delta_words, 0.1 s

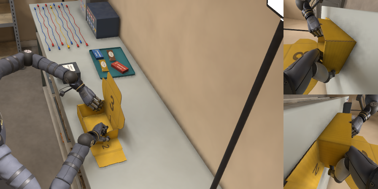R -46 1233 1125, 74 59 31, -39 -1 92, 0, tips 12 35 107, 20 49 107, 7 45 59, -10 43 56, -22 42 50. L -126 1222 1334, 65 73 21, -36 5 93, 18, tips 15 -33 123, 21 -68 125, 4 -65 124, -12 -63 122, -28 -65 109. Base. Camera 1260, 7 64 77, 99 -10 0

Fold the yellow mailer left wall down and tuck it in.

R right 4 down 17 away 1 tipaway 0t508519489i504487489m499500504r500500500l501500500 L right 2 down 20 away 5 tipleft 1 close 14t502493498i500509498m500503499r500500500l500500500 B500500500
